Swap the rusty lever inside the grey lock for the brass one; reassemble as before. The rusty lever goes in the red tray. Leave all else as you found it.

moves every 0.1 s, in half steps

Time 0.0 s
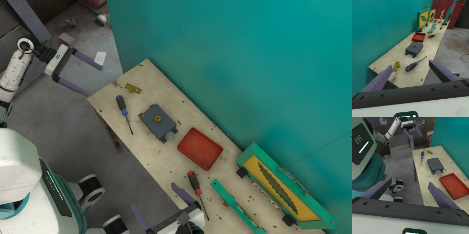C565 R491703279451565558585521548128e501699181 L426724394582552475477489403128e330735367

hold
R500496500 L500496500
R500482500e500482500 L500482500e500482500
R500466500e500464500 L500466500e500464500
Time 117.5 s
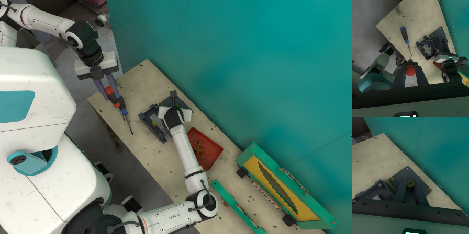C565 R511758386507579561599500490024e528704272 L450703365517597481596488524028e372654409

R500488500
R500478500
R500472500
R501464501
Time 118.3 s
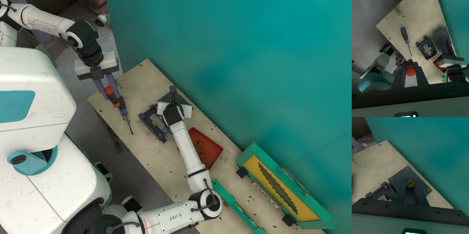C565 R509747384507579561599500489024e530700272 L450703365517597480596488524028e372654409

R466480468
R457488458
R450494451
R449498452
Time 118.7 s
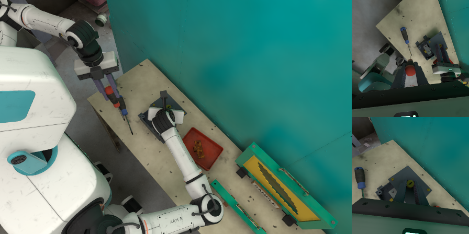C565 R502744377507579561599500489024e531702268 L450704365517597480596488524028e372654409

R453502454e499506484
R461504463
R470506470
R481510482
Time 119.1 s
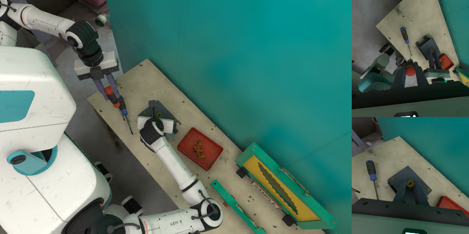C565 R492745367506579561599500490024e530704265 L450704365517597480596488524028e372654409

R492508491
R497506497
R499504499
hold
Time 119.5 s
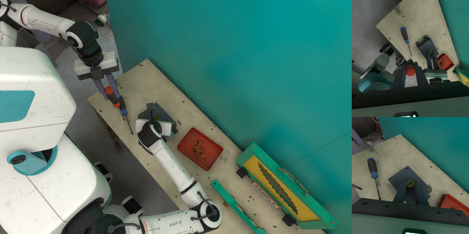C565 R491747366506579561599500490024e530705264 L450704365517597481596488524028e372654409

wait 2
R500498500
hold
R499500499
R499502499
R499502499
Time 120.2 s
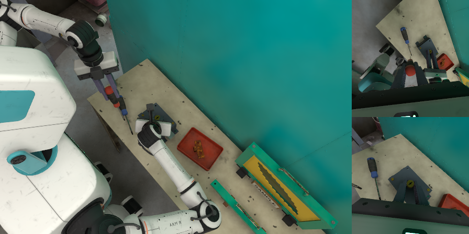C565 R490747366506579561599500490024e530705264 L450704365517597481596488524028e372654409

R500502500
R500504500
hold
hold
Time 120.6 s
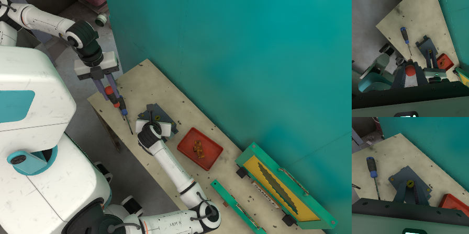C565 R490748366507579561599500489024e529705264 L450704365517597481596488524028e372654409

R499498499
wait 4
R500500500
R500502500
R500504500
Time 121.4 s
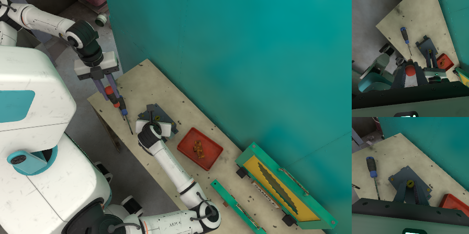C565 R490749366506579561599500490024e529706264 L450704365517597480596488524028e372654409

hold
R500500500
hold
hold
R501500499500500500518 L503500500501504499500
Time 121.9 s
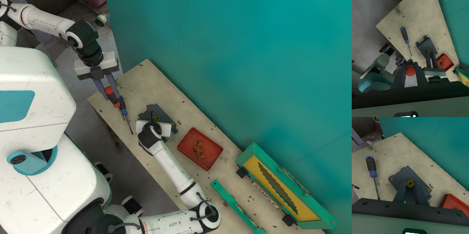C565 R490749366506579561599500490024e529706264 L450704365517597481596488524028e372654409

L508500500503510500500
R501496499 L517502504506518503500
R500492497 L524504503508524503500
R499486493 L528504504510530502500
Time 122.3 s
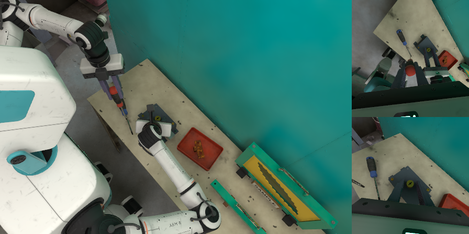C565 R491748366506579561599500490042e529706264 L455704366513598483599489508028e378653409

R498480486 L529502506510532502500
R497478470 L529502506510532502500
R497480455 L531502504510532502500
R494488446 L531502504510532502500
